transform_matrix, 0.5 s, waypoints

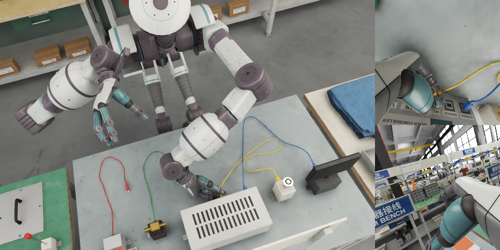R 688 -239 483, 78 37 -50, 58 -73 37, 119, tips 21 -14 152, 30 130 154, 6 130 155. L 829 8 40, 59 78 -19, 1 23 97, 0, tips 24 -44 152, 25 -72 153, 9 -55 79. Camera 1209 -164 1214, -53 11 -84, 31 95 -8
right matrix: 0.225 0.580 0.783 0.688 0.576 -0.727 0.373 -0.239 0.786 0.367 -0.498 0.483; gripper: 0.119; thumb: 0.021 -0.014 0.152; index: 0.030 0.130 0.154; middle: 0.006 0.130 0.155
left matrix: -0.806 0.012 0.592 0.829 0.578 0.230 0.783 0.008 -0.126 0.973 -0.192 0.040; gripper: 0.000; thumb: 0.024 -0.044 0.152; index: 0.025 -0.072 0.153; middle: 0.009 -0.055 0.079

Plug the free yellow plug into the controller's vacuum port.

right matrix: 0.225 0.580 0.783 0.689 0.576 -0.727 0.373 -0.239 0.785 0.367 -0.498 0.483
left matrix: -0.807 0.012 0.591 0.835 0.578 0.225 0.784 0.004 -0.124 0.974 -0.188 0.037; thumb: 0.029 -0.076 0.138; index: 0.030 -0.044 0.140
